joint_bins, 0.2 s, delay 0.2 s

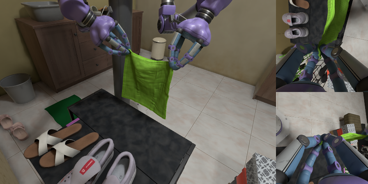R joints -8 -5 123 101 -142 74, 392 -43 321, -1 74 -67, 100 -1 -3, 0, tips 0 -11 180, 11 -3 182, -2 9 183, -13 1 180. L joints 16 -1 104 83 -139 63, 570 127 320, 13 -48 -87, -99 1 -15, 0, tips 0 6 180, 14 -6 179, 2 -14 182, -11 -2 182. Camera 1047 -163 572, -77 23 -60, 25 97 5

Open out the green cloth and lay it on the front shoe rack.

128 128 127 130 128 128 0 128 128 128 128 128 128 128 128 128 128 128 128 128 128 128 128 128 128 0 128 128 128 128 128 128 128 128 128 128 128 128
